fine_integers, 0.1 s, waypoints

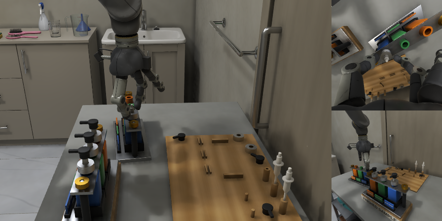R 461 297 144, 1 4 -100, 23 97 4, 38, tips 0 -32 176, 30 125 156, 0 29 178, -30 125 157. Camera 748 -539 537, -20 89 -42, 98 22 0
46092,29737,14389,3622,31097,593,3789,0,-3175,17600,3034,12480,15648,0,2944,17822,-3034,12491,15663

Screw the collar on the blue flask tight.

46152,29782,12971,3756,31088,584,3857,0,-3126,17639,3034,12435,15636,0,2988,17832,-3034,12480,15639
